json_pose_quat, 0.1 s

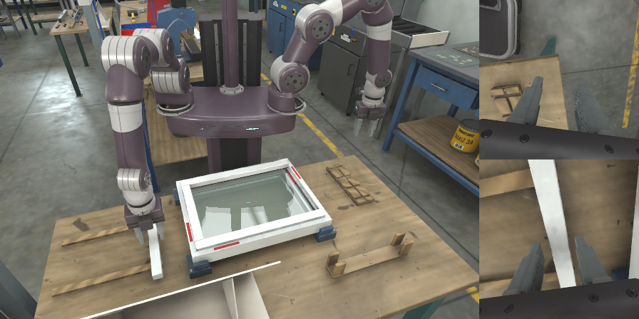R 433 -222 48, -1 0 -100, -30 95 0, 44. L 7 500 119, -1 1 -100, 1 100 1, 44. Base. Camera 975 41 741, -79 -1 -61, 0 100 -1
{"right": {"position": [0.433, -0.222, 0.048], "rotation": [0.004, 0.153, -0.988, 0.001], "gripper": 0.044}, "left": {"position": [0.007, 0.500, 0.119], "rotation": [0.004, -0.004, -1.000, -0.005], "gripper": 0.044}, "base": [0.000, 0.000, 0.000]}

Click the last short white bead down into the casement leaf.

{"right": {"position": [0.437, -0.221, 0.037], "rotation": [0.003, 0.153, -0.988, 0.001]}}
